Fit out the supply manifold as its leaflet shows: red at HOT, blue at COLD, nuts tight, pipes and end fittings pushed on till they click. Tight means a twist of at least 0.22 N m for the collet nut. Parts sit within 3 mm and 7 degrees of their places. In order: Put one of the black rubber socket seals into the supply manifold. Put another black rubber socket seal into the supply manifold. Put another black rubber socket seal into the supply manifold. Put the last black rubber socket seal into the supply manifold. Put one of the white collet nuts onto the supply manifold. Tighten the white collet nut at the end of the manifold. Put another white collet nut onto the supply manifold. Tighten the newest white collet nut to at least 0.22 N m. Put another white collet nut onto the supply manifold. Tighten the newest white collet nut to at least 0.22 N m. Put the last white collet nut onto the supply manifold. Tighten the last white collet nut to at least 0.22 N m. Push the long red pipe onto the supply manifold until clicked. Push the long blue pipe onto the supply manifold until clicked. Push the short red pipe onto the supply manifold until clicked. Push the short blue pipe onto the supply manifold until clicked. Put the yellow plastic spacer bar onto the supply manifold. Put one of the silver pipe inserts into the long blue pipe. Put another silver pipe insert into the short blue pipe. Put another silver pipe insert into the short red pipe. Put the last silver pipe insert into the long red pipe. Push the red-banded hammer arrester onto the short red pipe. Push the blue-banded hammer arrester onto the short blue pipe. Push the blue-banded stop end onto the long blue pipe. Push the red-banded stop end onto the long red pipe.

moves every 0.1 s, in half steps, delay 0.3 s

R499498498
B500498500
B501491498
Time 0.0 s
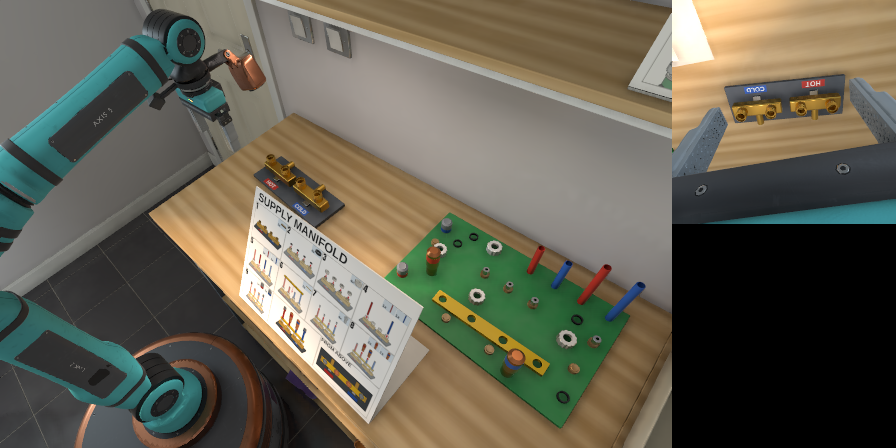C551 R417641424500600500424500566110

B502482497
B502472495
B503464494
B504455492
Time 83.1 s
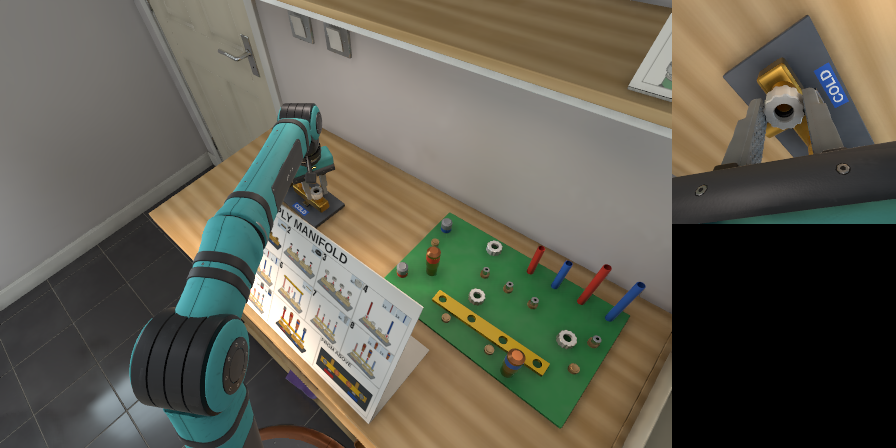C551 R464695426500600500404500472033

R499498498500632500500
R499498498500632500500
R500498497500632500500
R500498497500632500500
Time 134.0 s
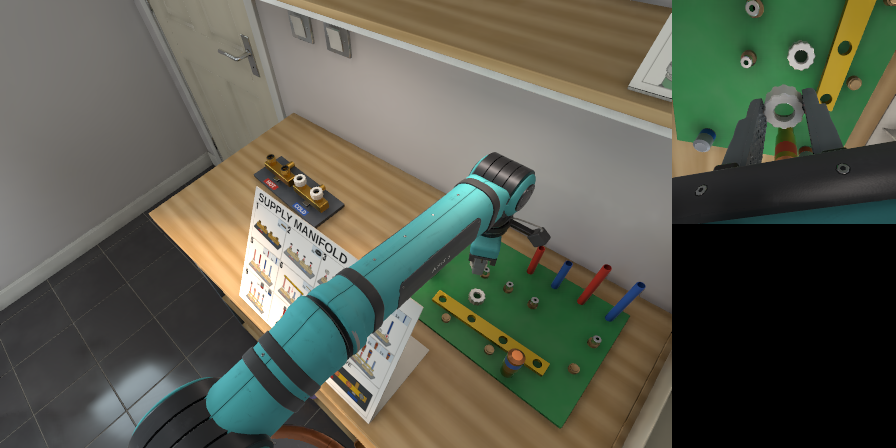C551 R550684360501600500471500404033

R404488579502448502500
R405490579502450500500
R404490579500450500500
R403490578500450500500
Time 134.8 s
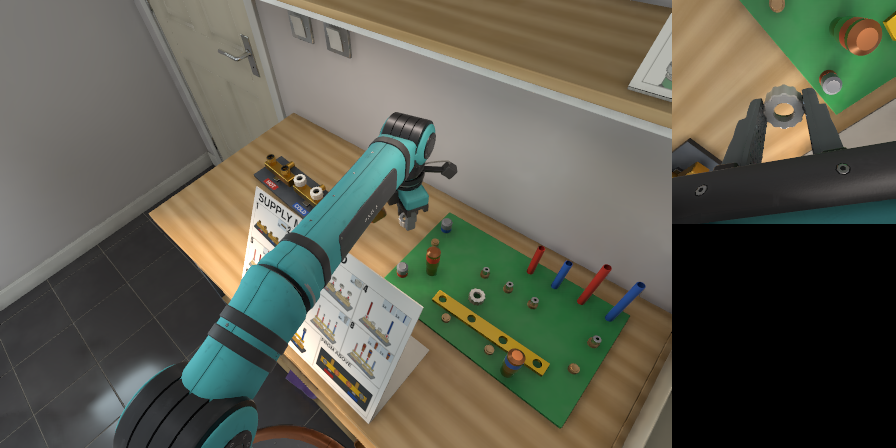C551 R516681389501600499534499406033

R404494577502450501500
R405494576500450500500
R405494577500450500500
R405496578501448501500
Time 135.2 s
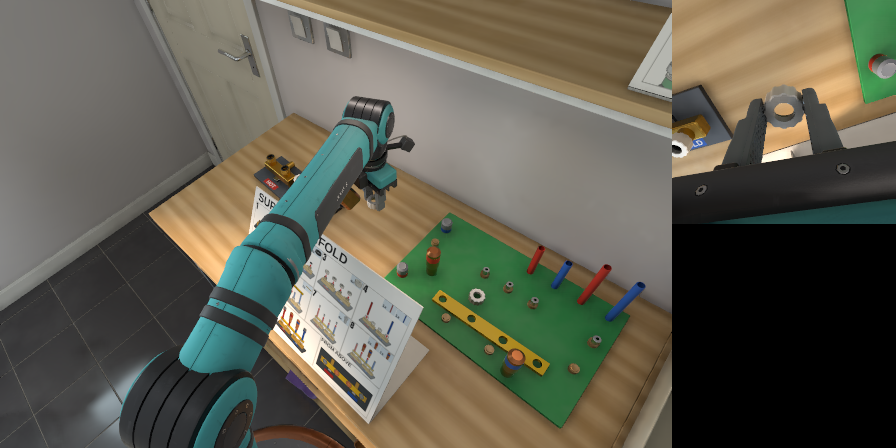C551 R499680403500600500562500422033

R404496579501452502500
R405496576501456502500
R404494577501462502500
R404494575501468502500
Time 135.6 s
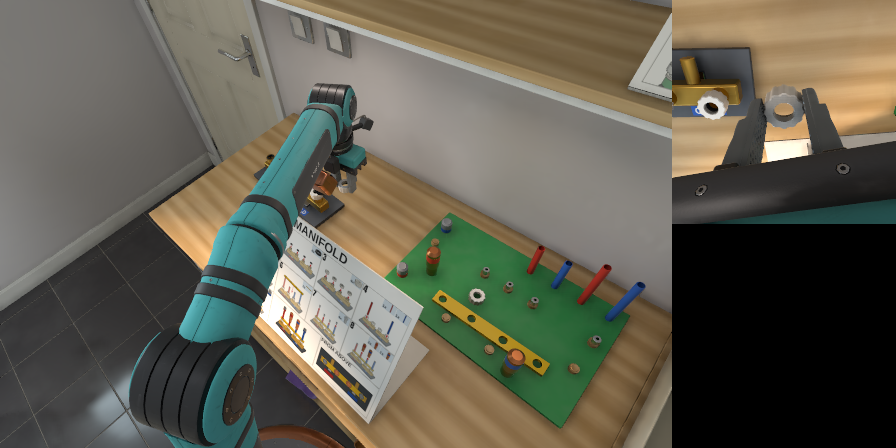C551 R482679417501600500583499445033

R403496577501474502500
R404500577500482500500
R404502576502490499500
R406508574
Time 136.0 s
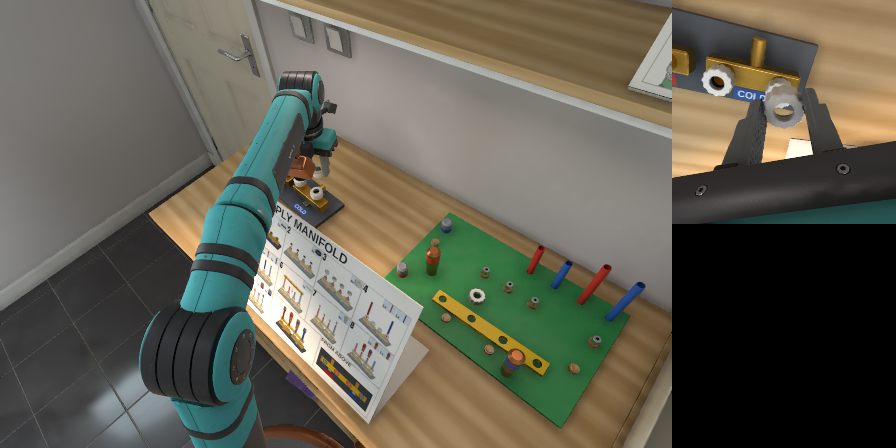C551 R465679431500600500594500465033

R412518569502498501500
R422528561
R446534543
R469532524
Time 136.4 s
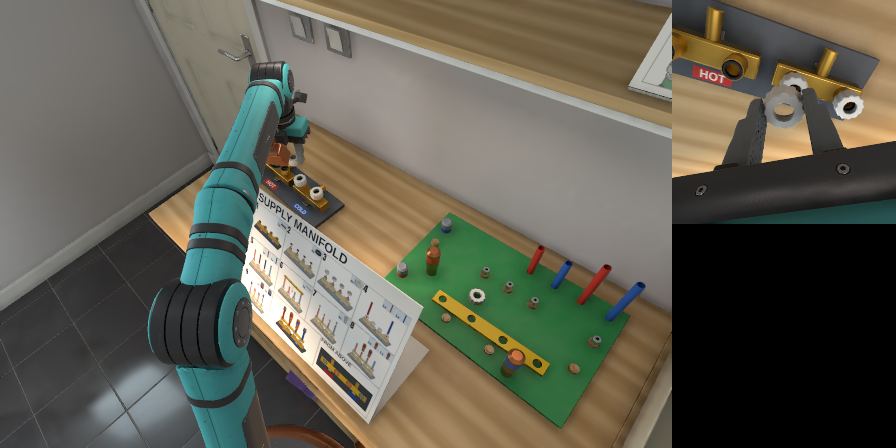C551 R448680445501600500596499471033

R490520507
hold
R499500498500500500500
R499498496
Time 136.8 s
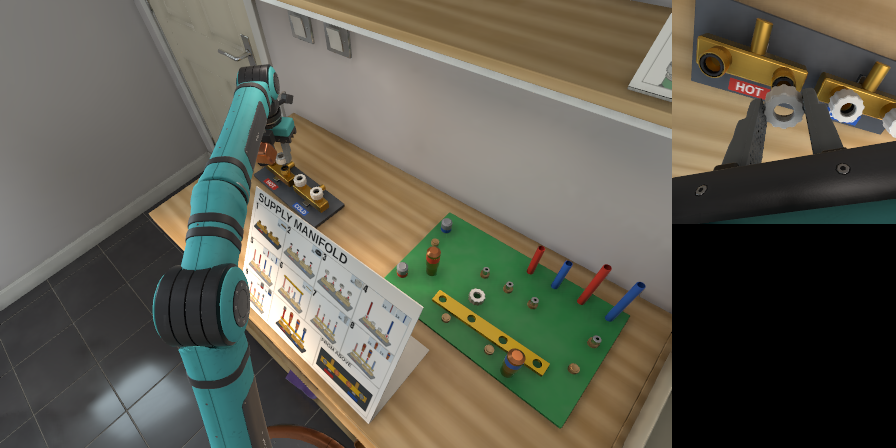C551 R439686453500600500596500471033

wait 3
R501494496
R503494495
hold
hold
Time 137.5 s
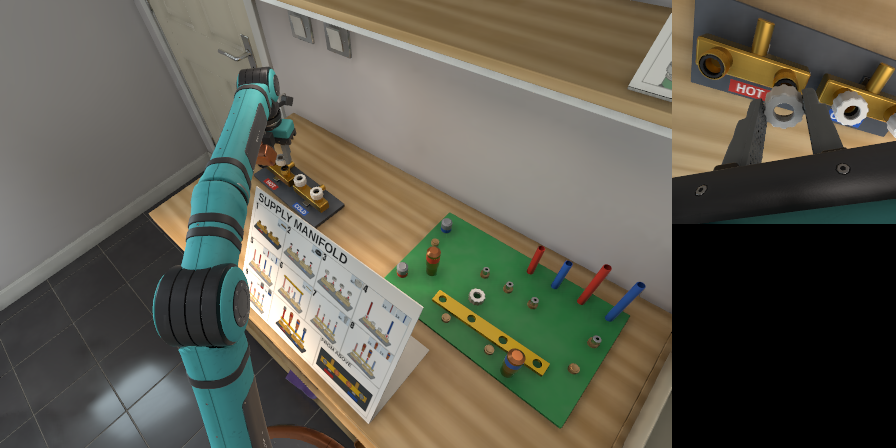C551 R439687453500600500596500471033

hold
R499510498
R500520500
R500526500
R502522499
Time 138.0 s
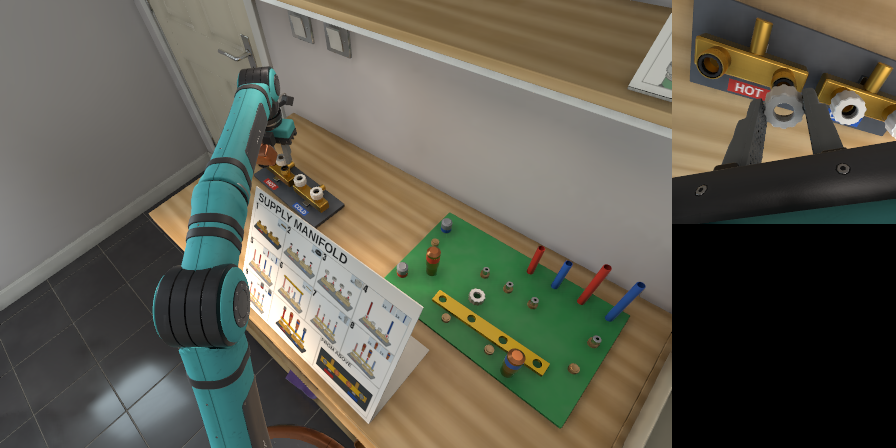C551 R439687453500600500596500471033

R501512498
hold
R499498496
hold
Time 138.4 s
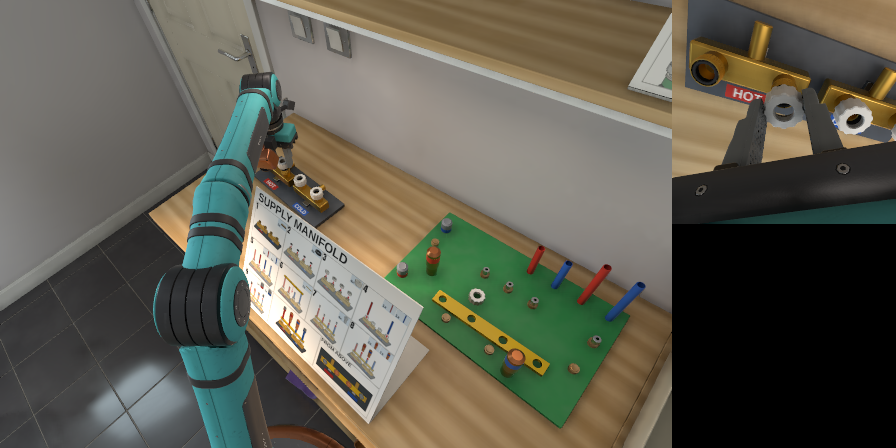C551 R440692453500600500596500471033

hold
R499498498
R499500498
R499504498
R499508498
R499508498
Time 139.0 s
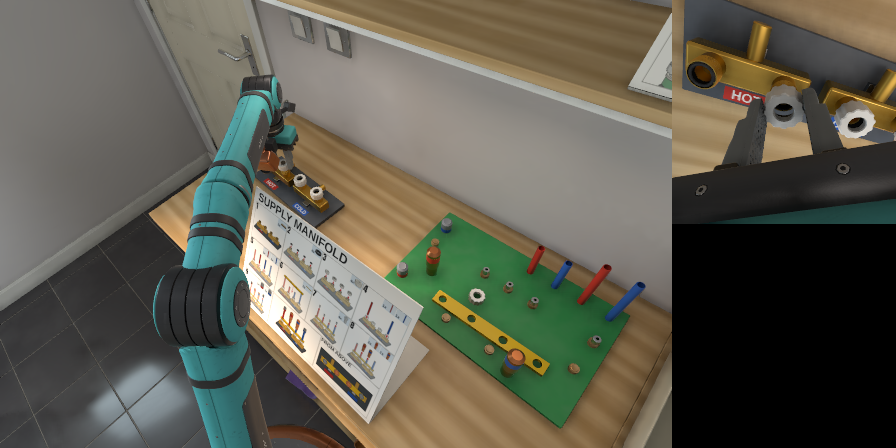C551 R439692453500600500596500471033

R501506498
hold
hold
R499500498500544500500
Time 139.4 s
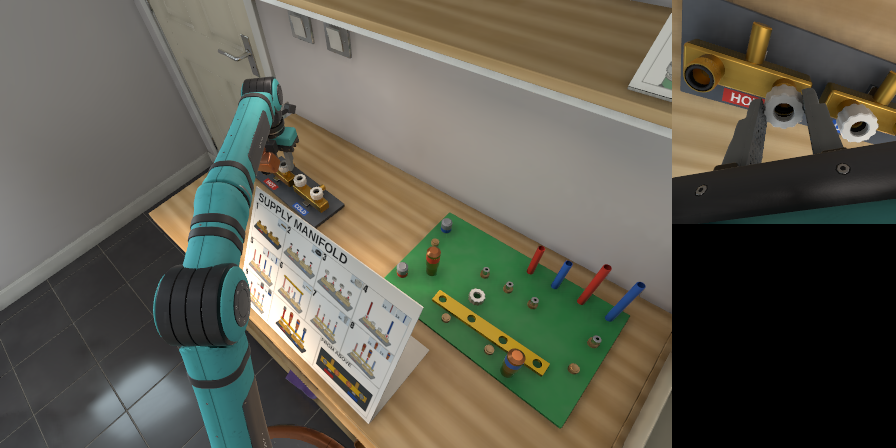C551 R439694453500600500596500471033

R499500498500590500500
R499500498500624500500
R501500497500632500500
R500500497500632500500
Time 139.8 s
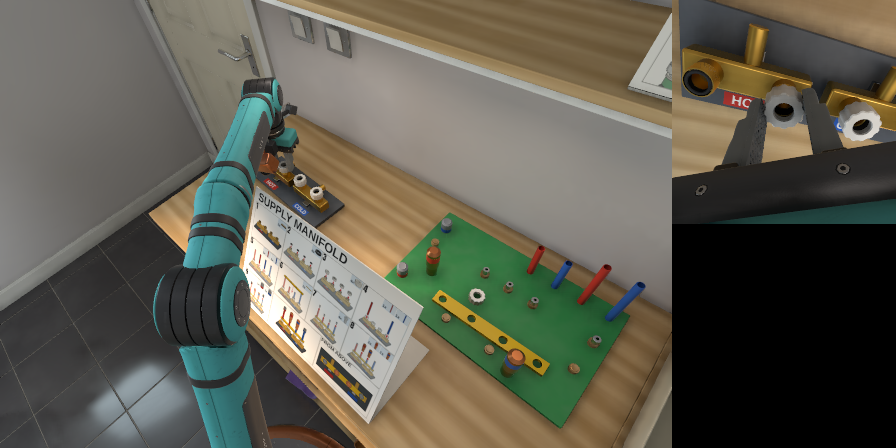C551 R439694453500600500591500459033

R500500497500632500500
R499500497500632500500
R501500498500634500500
R500500498500634500500
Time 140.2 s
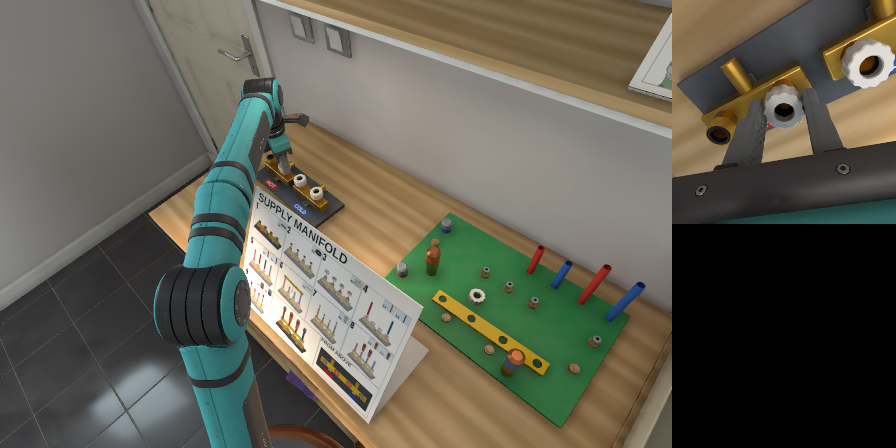C551 R439694453500600500535500406033

R500500498500632500500
R501500497500632500500
R501500497500632500500
R500500497500634500500
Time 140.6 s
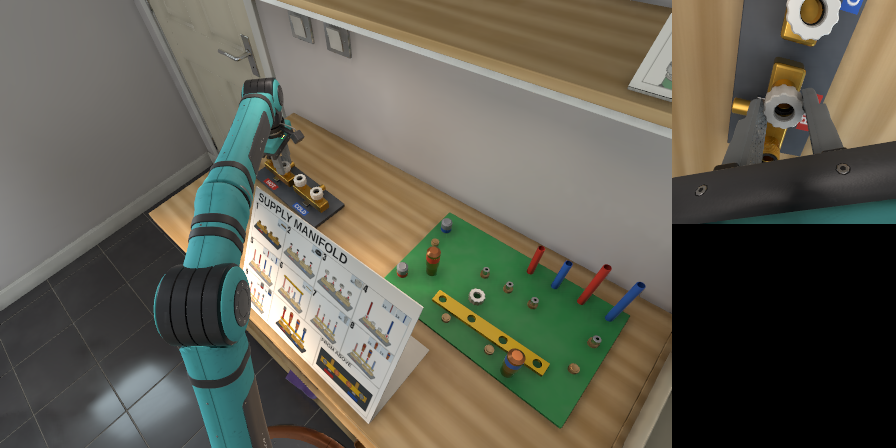C551 R439694453500600500447500415033

R500500497500634500500
R499500497500632500500
R500500498500632500500
R500500498500632500500
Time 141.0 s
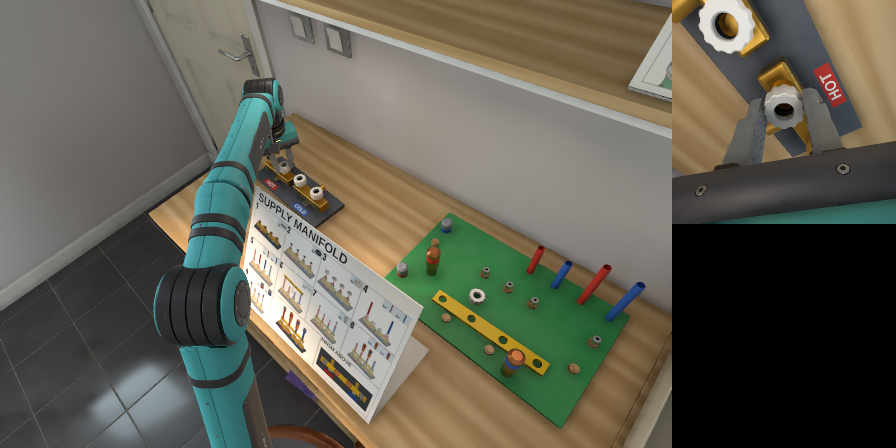C551 R439694453500600500405500470033

R500500498500634500500
R499500498500632500500
R500500497500632500500
R500500497500632500500
